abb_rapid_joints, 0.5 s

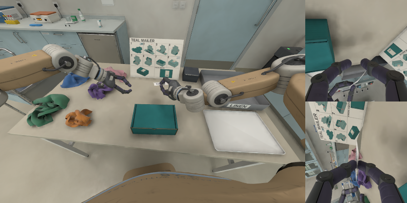R joints 89 40 -115 124 0 -65 -68, 511 -137 189, 88 27 -40, -42 3 -91, 0, tips 0 -6 146, 0 7 147. L joints 93 20 -98 66 -43 24 -38, 542 42 167, 15 -67 -72, 98 0 21, 16, tips 0 16 146, 0 -16 147. Torso joints 495. Base. Head -10 50. Camera 99 -14 559, 63 -11 -77, -17 -99 0
T_ROB_R: MoveAbsJ [89.0,39.8,-114.8,124.3,-0.3,-65.3,-68.2], vmax, fine, tool0;
T_ROB_R: g_MoveTo 0.0;
T_ROB_R: Set_thumb [0.0,-5.6,146.2];
T_ROB_R: Set_index [0.0,6.9,146.6];
T_ROB_L: MoveAbsJ [93.0,19.7,-98.3,65.7,-43.1,24.3,-38.1], vmax, fine, tool0;
T_ROB_L: g_MoveTo 15.7;
T_ROB_L: Set_thumb [0.0,16.3,146.0];
T_ROB_L: Set_index [0.0,-16.0,146.6];
Set_torso [494.8];
Set_base [0.0,0.0,0.0];
Set_head [-9.9,50.1];

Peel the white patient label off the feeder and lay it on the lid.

T_ROB_R: MoveAbsJ [80.4,28.2,-101.3,125.0,-16.6,-74.5,-61.5], vmax, fine, tool0;
T_ROB_R: Set_thumb [0.0,1.7,143.5];
T_ROB_R: Set_index [0.0,-2.6,142.4];
T_ROB_L: g_MoveTo 15.8;
T_ROB_L: Set_index [0.0,-15.8,146.7];
Set_base [0.0,0.1,0.0];
